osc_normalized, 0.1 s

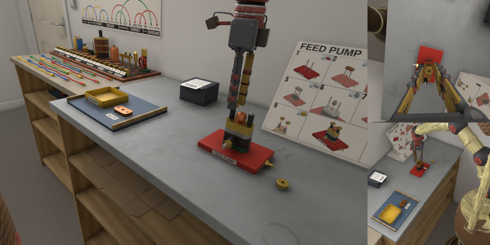R 681 67 1005, 0 0 -100, 81 59 0, 32. Camera 312 -327 1194, 45 77 -45, 88 -48 6

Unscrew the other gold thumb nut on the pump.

[0.001, 0.002, 0.001, -0.005, -0.005, -0.333, 0.51]
